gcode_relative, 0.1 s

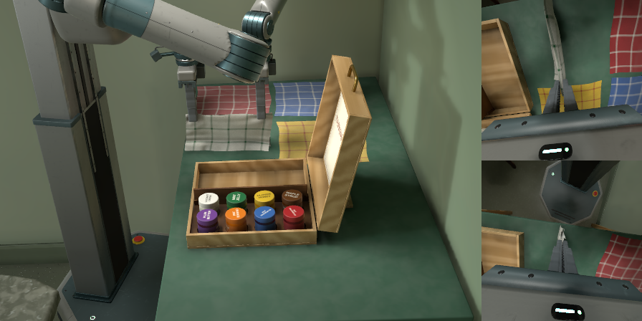R 253 13 908, 0 -1 -100, -23 97 -1, 2. L 443 58 909, 0 0 -100, -22 97 0, 9. Base. Camera 811 -1515 1751, -23 82 -52, 97 24 -5

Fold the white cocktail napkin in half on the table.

T1 G91 G1 X-1.5 Y5.1 Z-4.8 A0.0 B0.0 C0.0 S1.8
T2 G91 G1 X-1.2 Y4.7 Z-4.9 A0.0 B0.0 C0.0 S8.0
